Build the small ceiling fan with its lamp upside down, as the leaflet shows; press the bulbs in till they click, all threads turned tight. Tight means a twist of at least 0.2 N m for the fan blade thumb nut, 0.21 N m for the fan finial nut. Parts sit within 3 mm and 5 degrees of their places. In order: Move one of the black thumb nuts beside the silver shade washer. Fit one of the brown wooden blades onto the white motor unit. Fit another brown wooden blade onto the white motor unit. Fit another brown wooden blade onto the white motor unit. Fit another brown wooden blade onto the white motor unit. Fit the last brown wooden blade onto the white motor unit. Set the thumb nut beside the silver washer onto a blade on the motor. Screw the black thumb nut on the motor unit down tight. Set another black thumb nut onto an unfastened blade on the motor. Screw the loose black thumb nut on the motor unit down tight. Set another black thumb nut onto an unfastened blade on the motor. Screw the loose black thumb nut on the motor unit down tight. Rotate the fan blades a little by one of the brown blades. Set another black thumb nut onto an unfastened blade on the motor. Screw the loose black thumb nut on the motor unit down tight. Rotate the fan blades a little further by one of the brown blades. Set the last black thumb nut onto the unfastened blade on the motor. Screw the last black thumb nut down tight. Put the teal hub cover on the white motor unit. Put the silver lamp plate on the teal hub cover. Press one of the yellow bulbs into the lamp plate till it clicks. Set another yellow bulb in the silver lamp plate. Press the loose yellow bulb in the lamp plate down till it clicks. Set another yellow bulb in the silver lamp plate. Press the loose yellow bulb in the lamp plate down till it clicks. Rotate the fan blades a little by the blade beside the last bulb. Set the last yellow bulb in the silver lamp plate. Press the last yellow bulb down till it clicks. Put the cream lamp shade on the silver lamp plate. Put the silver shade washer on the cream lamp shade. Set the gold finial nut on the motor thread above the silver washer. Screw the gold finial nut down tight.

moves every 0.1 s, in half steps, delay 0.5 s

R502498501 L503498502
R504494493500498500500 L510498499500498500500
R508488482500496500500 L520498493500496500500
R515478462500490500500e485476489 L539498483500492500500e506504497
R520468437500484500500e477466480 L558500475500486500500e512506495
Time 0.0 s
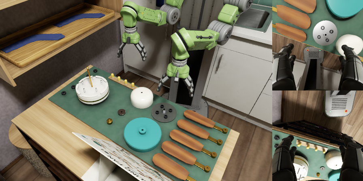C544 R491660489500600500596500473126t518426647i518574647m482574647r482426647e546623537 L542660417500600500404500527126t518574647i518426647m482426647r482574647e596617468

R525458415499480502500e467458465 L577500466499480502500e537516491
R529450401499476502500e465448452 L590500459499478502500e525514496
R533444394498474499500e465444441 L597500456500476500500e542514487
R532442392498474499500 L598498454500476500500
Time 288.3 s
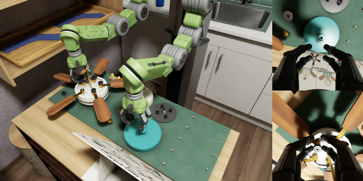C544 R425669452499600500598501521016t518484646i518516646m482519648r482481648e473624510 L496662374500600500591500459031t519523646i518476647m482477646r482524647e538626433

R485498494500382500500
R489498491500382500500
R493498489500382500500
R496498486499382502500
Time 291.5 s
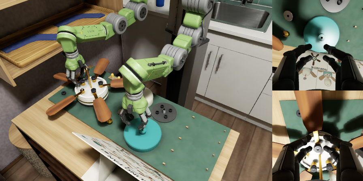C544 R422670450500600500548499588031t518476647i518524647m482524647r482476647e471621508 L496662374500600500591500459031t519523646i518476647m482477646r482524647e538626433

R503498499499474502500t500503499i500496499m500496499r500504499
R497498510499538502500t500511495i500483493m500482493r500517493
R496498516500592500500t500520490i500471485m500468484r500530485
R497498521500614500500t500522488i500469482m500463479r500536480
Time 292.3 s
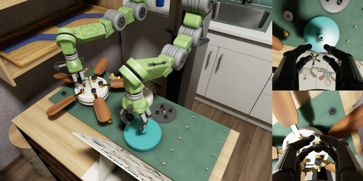C544 R422670446500600500463500593004t518489644i518509643m482518646r482482646e471615505 L496662374500600500591500459031t519523646i518476647m482477646r482524647e538626433

R514498515500618500500m500498501r500502501
R517500510500618500500t500497501m500496500r500503500
R517500507500610500500t500496501i500506501m500500499r500499500
R513500505500574500500t500493500i500508500m500504499r500495499
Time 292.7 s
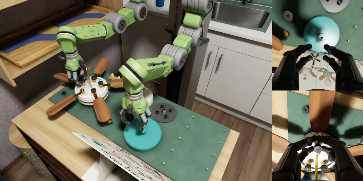C544 R422670449500600500537500593000t518493642i518503641m482517646r482483646e471619508 L496662374500600500591500459031t519523646i518476647m482477646r482524647e539626433

R507500504501534498500i500507500m500505498r500494499
Rt500496500m500505499r500495499
R499498502500502500500t500499500m500503500r500498500
Rm500501500
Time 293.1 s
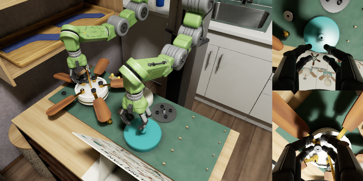C544 R425669452499600500598501521018t518482646i518517646m482519648r482481648e473625510 L496662374500600500591500459031t519523646i518476647m482477646r482524647e538626433

hold
R501498503498490499500
R495500501500450500500
R487500499500408500500
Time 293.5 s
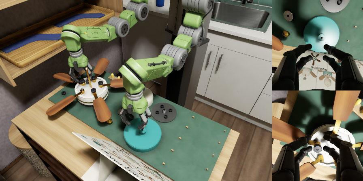C544 R426670452500600500600500496032t518476646i518524646m482524646r482476647e474626510 L496662374500600500591500459031t519523646i518476647m482477646r482524647e538626433

R484498496500388500500
R485498494500382500500
R489498491499382502500
R493498489499382502500
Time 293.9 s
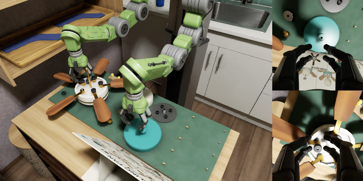C544 R426670452500600500600500503033t518476646i518524647m482524646r482476647e474626510 L496662374500600500591500459031t519523646i518476647m482477646r482524647e538626433

R496498486500382500500
R499496486500382500500t500502500i500497500m500498500r500503500
R502498485498382499500t500504500i500495500m500496500r500505500
R506498485498390499500t500504500r500505500
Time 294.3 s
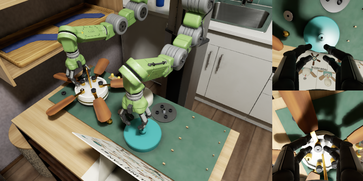C544 R422670451500600500565500576033t518476646i518524647m482524646r482476647e472622509 L496662374500600500591500459031t519523646i518476647m482477646r482524647e538626433

R505498491499428502500t500504500i500495500m500496500r500506500
R502498501499474502500t500504500i500495500m500496500
R499498511500538500500t500500501i500499500m500499500r500502499
R496498516500592500500t500506498i500489496m500488496r500512495
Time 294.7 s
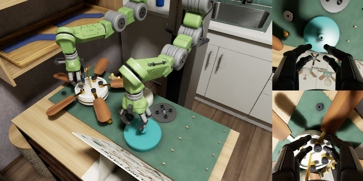C544 R421670447500600500483500599030t518477646i518523646m482523646r482477647e471616506 L496662374500600500591500459031t519523646i518476647m482477646r482524647e539626433

R497500521500614500500t500516492i500476488m500474488r500527487
R501500522498618499500t500526486i500464478m500462478r500539477
R504498521500618500500i500472482m500462477r500539476
R510498519500618500500t500513493i500483490m500466482r500534480
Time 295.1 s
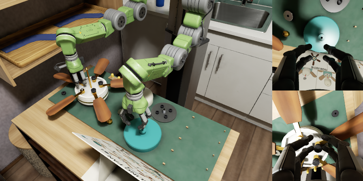C544 R422669445500600500447500585019t518482646i518517647m482520647r482481647e471614505 L496662374500600500591500459031t519523646i518476647m482477646r482524647e539626433

R513498517500618500500t500506497i500493496m500475488r500526487
R514498515500618500500t500499500i500502501m500484494r500517493e508514507
R517498510500618500500t500492502i500511504m500494498r500507497
R518498508500610500500t500489503i500515505m500499499r500503499
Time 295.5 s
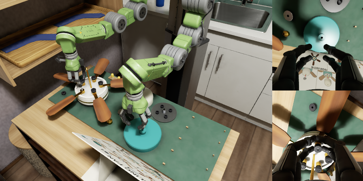C544 R421670449500600500527500596000t518492642i518502639m482518645r482484646e471618507 L496662374500600500591500459031t519523646i518476647m482477646r482524647e538626433

R513498505501572498500t500490503i500514505m500501500r500501500
R503498502501524498500t500492502i500512503m500503500r500497500
R496498500500462500500t500494501i500510502m500505501r500495500
R488498500500410500500t500496501r500494500
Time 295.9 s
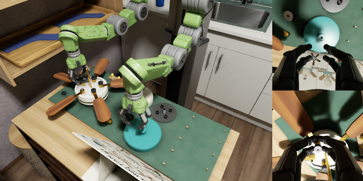C544 R424670452500600500591501540000t518490642i518504640m482518646r482483646e473623510 L496662374500600500591500459031t519523646i518476647m482477646r482524647e539626433

R485498498500386500500
R485498494500382500500i500501500r500498500
R488500489500382500500i500499500
R492498486500382500500t500501500i500499500
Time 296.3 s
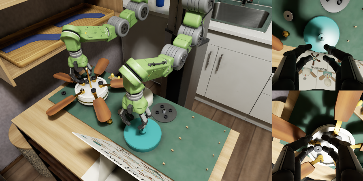C544 R425670452500600500600500503025t518478646i518520646m482520646r482481646e474626510 L496662374500600500591500459031t519523646i518476647m482477646r482524647e539626433

R496498486500382500500
R499498486497382501500t500502500i500498500m500497500r500502500
R503498486497382501500t500504500i500495500m500495500r500504500
R505498487500390500500t500504500r500504500
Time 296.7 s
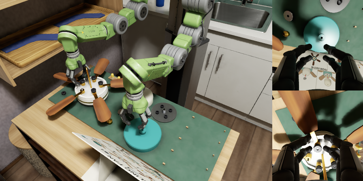C544 R422670451500600501565500576033t518475646i518525646m482524646r482476646e472621509 L496662374500600500591500459031t519523646i518476647m482477646r482524647e539626433

R505496491500428500500t500504500i500495500m500495500r500504500
R503498499500476500500t500504500i500496500m500500499r500504500
R499498509498540499500t500504500i500497500m500501500r500504500
R496498516497590501500t500506498i500490497m500488496r500510497
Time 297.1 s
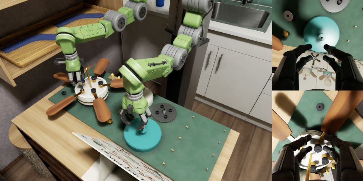C544 R421670447500600500483500599030t518477646i518523646m482523646r482477646e471616507 L496662374500600500591500459031t519523646i518476647m482477646r482524647e539626433

R497500521500614500500t500515493i500477489m500472488r500524489
R500500523500618500500t500523487i500466479m500460478r500536479
R504498521500618500500t500517491i500475485m500464480r500534481
R508498518500618500500t500492504i500513506m500499501r500501501
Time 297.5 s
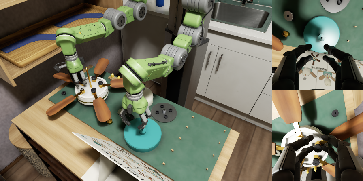C544 R422670445500600500447500585019t518482646i518517646m482521647r482481646e471613505 L496662374500600500591500459031t519523646i518476647m482477646r482524647e539626433

R512498516500618500500t500490504i500514506
R515498513500618500500t500491504i500514506m500498501
R517500510501618498500r500503500
R517500507501610498500t500495501i500507501m500500499r500499500
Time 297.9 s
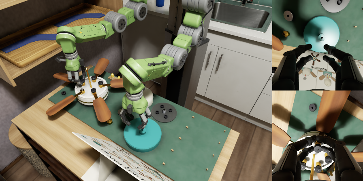C544 R421670449500600500527500596000t518493642i518503640m482517646r482483646e471618507 L496662374500600500591500459031t519523646i518476647m482477646r482524647e539626433

R511500504500574500500t500492500i500508500m500505499r500495499
R505500503500526500500m500506499r500494499
R495498501500462500500t500497500m500505499
R487498499500410500500m500502500r500498500
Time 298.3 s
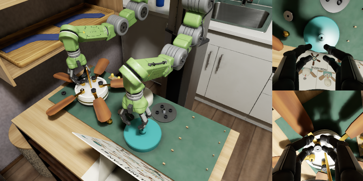C544 R424669452499600500591501541016t518483646i518515646m482519648r482481647e473624510 L496662374500600500591500459031t519523646i518476647m482477646r482524647e539626433

R486498497500386500500
R485498494500382500500
R487498490500382500500
R491498488500382500500
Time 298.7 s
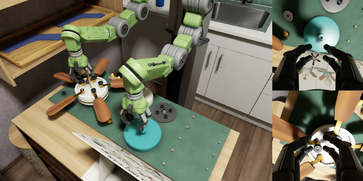C544 R426670452500600500600500503031t518476647i518523647m482523647r482477646e474627510 L496662374500600500591500459031t519523646i518476647m482477646r482524647e538626433

R496498486500382500500
R499498486499382502500t500503500i500497500m500497500r500503500
R503498486497382501500t500505500i500495500m500495500r500505500e499470490 Le497502498
R506498485498390499500t500505500i500495500m500495500r500505500
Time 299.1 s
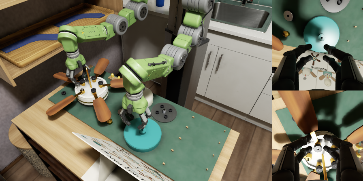C544 R423670451500600500573500568032t518476647i518524647m482525647r482476647e472622509 L496662374500600500591500459031t519523646i518476647m482477646r482524647e538626433

R505498491500426500500t500505500i500495500m500495500r500505500
R504500500499474502500t500501500i500499500m500498500r500501500
R498498508499540502500t500508497i500489496m500488496r500512496
R496498516498592499500t500517492i500475488m500473488r500526488
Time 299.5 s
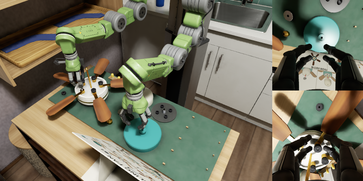C544 R421670447500600500484500599029t518478647i518523647m482523647r482477647e471617506 L496662374500600500591500459031t519523646i518476647m482477646r482524647e539626433

R497498521498614499500t500525487i500465480m500462478r500537479
R501498522500618500500t500516491i500476486m500465480r500533481
R505496519500618500500t500491504i500512506m500498501r500501501
R510496519500618500500t500490504i500514506
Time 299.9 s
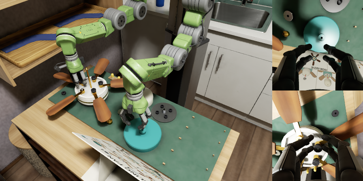C544 R422670445500600500447500585019t518483647i518518646m482520647r482481647e471613505 L496662374500600500591500459031t519523646i518476647m482477646r482524647e538626433

R513498517500618500500i500513506r500501501
R514500515501618498500r500503500
R516500509501618498500t500499501m500496499
R517500507500610500500t500496500i500504500m500500499r500501499
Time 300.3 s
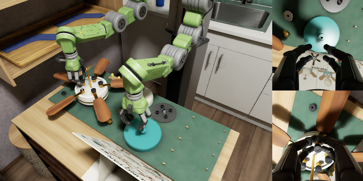C544 R421670449500600500516500599000t518493642i518503640m482517646r482483646e471618507 L496662374500600500591500459031t519523646i518476647m482477646r482524647e538626433

R511500504500572500500t500492500i500508500m500504499r500495499
R505500503501532498500t500493500i500507500m500505499r500494499
R502498501500510500500m500505499r500495499
Rr500498500
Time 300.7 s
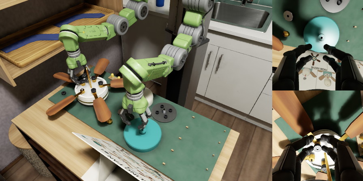C544 R424669452500600500591500541017t518483646i518516647m482519648r482481648e473623510 L496662374500600500591500459031t519523646i518476647m482477646r482524647e538626433

R502498504500500500500m500501500
hold
hold
R493498500500450500500
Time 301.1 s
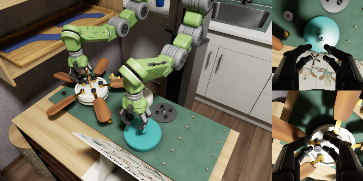C544 R426670452500600500600500496031t518476646i518523647m482522647r482477647e474626510 L496662374500600500591500459031t519523646i518476647m482477646r482524647e538626433

R485498498500402500500
R483498497500384500500
R487500495500384500500
R489498491500382500500
R491498488499382502500
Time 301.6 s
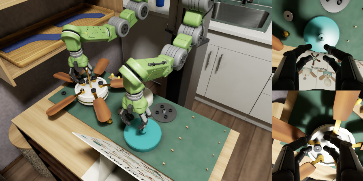C544 R426670452500600500600500500032t518476646i518524647m482524646r482476647e474626510 L496662374500600500591500459031t519523646i518476647m482477646r482524647e538626433

R495498485497382501500
R499498486500382500500t500502500i500497500m500497500r500503500
R503498486500382500500t500505500i500494500m500495500r500505500
R506498485500390500500r500505500
